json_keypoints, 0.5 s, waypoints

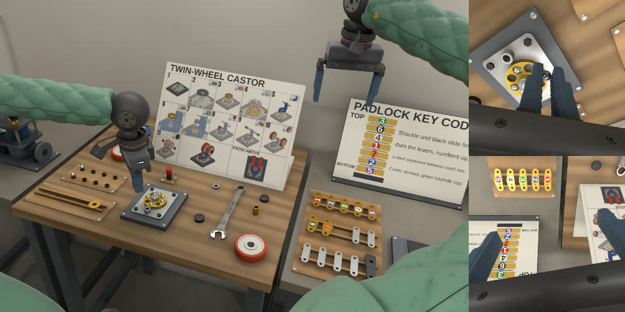R 748 -458 318, 0 0 -100, 0 100 0, 110. L 671 13 70, 0 0 -100, 85 53 0, 11. Base. Camera -45 -252 665, 83 3 -56, 8 -100 6
{"right": {"points": [748.3, -458.3, 438.5, 748.1, -523.2, 318.4, 748.1, -393.2, 318.5]}, "left": {"points": [670.2, 12.4, 190.1, 683.6, 20.6, 70.1, 657.5, 4.5, 70.0]}, "base": [0.0, 0.0, 0.000]}

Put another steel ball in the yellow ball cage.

{"right": {"points": [749.1, -458.4, 440.9, 748.9, -523.3, 320.8, 748.9, -393.3, 321.0]}, "left": {"points": [658.9, -7.6, 167.9, 670.9, 0.2, 47.9, 646.5, -14.9, 48.0]}, "base": [0.1, 0.0, 0.000]}
